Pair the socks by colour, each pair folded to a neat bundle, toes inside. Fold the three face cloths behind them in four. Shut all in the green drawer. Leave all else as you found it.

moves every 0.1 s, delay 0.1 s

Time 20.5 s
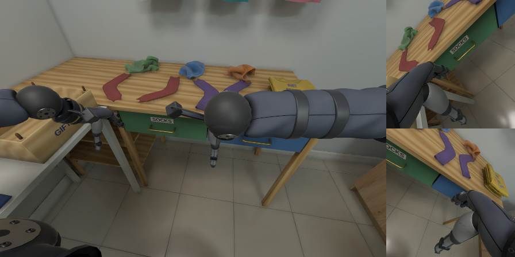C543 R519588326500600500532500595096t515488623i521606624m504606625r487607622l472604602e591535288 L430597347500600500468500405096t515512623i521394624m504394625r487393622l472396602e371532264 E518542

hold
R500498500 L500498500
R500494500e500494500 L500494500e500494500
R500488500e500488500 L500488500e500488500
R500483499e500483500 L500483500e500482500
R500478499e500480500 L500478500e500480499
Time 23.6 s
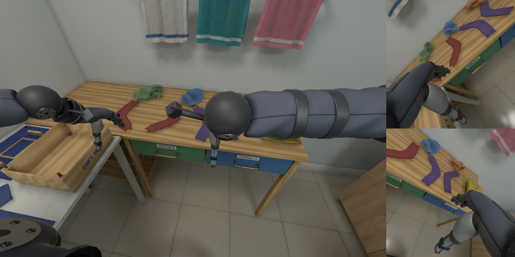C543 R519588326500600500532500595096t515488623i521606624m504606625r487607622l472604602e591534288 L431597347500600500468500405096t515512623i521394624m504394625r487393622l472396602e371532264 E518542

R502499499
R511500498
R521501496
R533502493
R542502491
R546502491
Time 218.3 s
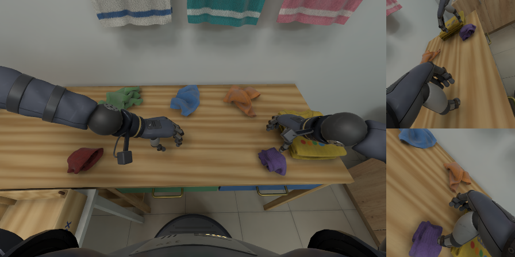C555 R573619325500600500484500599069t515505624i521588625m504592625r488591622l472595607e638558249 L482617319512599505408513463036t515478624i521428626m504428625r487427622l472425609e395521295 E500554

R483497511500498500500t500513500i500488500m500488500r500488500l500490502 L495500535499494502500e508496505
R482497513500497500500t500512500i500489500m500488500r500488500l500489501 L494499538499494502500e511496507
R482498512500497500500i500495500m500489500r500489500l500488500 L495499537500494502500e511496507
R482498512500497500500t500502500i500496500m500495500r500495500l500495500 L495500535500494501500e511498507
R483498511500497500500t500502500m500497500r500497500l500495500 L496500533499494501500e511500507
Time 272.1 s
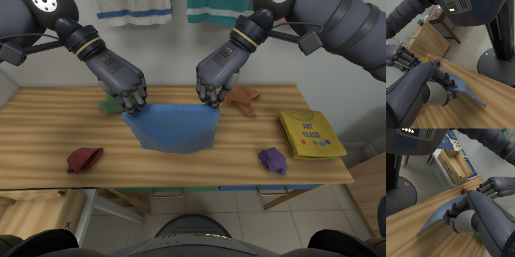C555 R515570316500600504414503450000t515545623i523550626m504545623r487547621l472549609e605542303 L462574316500600503413498550000t516462625i522447626m504448625r488453622l472451609e379541287 E500554

R500486478497500500500 L501487479497500500500
R501489482497500500500 L501489483
R501492488 L500492488498500500500
R500495492 L500495492
R500497496499500500500 L500498496
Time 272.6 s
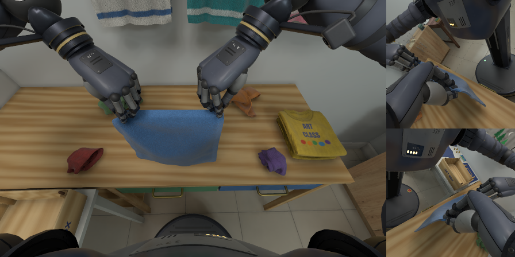C555 R515565308500600501413501450000t515545623i523550626m504545623r487547621l472549609e606540302 L462569307500600500413500550000t516462625i522447626m504448625r488453622l472451609e377540284 E500554

hold
hold
hold
hold
hold
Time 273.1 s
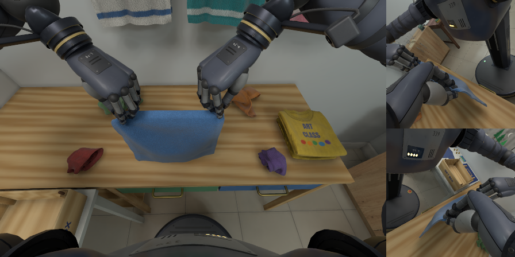C555 R515565307500600500413501450000t515545623i523550626m504545623r487547621l472549609e606540302 L462568307500600500413500550000t516462625i522447626m504448625r488453622l472451609e377540284 E500554

hold
hold
hold
hold
hold
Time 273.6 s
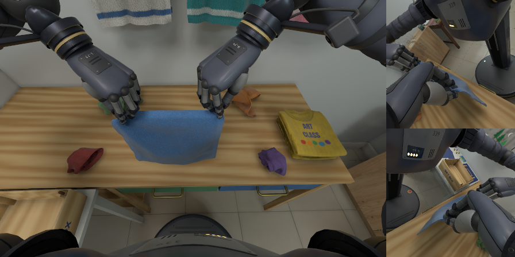C555 R515565307500600500413501450000t515545623i523550626m504545623r487547621l472549609e606540302 L462568307500600500413500550000t516462625i522447626m504448625r488453622l472451609e377540284 E500554

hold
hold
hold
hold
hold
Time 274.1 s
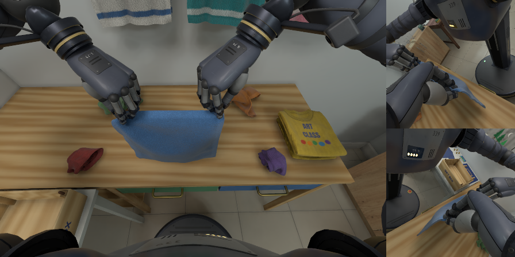C555 R515565307500600500413501450000t515545623i523550626m504545623r487547621l472549609e606540302 L462568307500600500413500550000t516462625i522447626m504448625r488453622l472451609e377540284 E500554

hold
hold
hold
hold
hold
